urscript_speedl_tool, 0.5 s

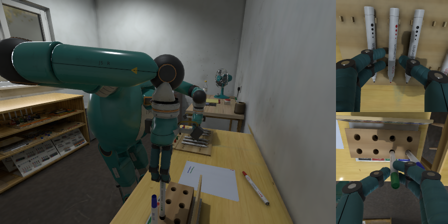R -7 246 308, -2 100 -3, -24 -4 -97, 4, tips 0 -11 145, 12 9 147, -12 12 147. L 166 382 789, -1 100 1, 33 -1 95, 21, tips 0 20 145, 12 -18 146, -12 -18 147. Base. Camera 428, 0 28 96, 100 -1 0

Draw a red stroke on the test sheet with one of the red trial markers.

speedl(in_tool([0.001, 0.000, 0.020, 0.00, 0.00, 0.00]), a=5) # right
rq_move(254) # right
set_thumb([0.000, 0.000, 0.000]) # right
set_index([0.000, 0.000, 0.000]) # right
set_middle([0.000, 0.000, 0.000]) # right
speedl(in_tool([-0.006, -0.001, 0.039, 0.01, -0.02, 0.00]), a=5) # left
rq_move(214) # left
set_thumb([0.000, 0.000, 0.000]) # left
set_index([0.000, 0.000, 0.000]) # left
set_middle([0.000, 0.000, 0.000]) # left
set_base([0.000, 0.000, 0.000])
